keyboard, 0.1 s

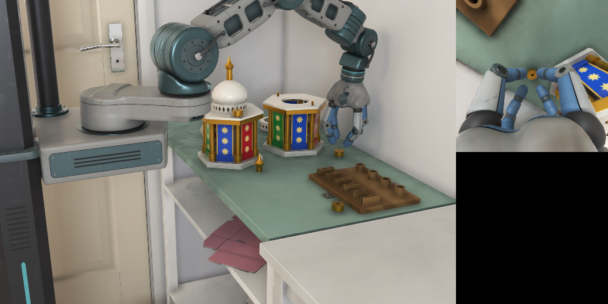R 296 489 1530, -9 99 9, -39 -12 91, 33, tips 0 -26 158, 26 0 158, 0 26 157, -25 0 157. Base. Camera 1304, 0 33 95, 100 1 0

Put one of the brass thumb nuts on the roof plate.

> f1 s1
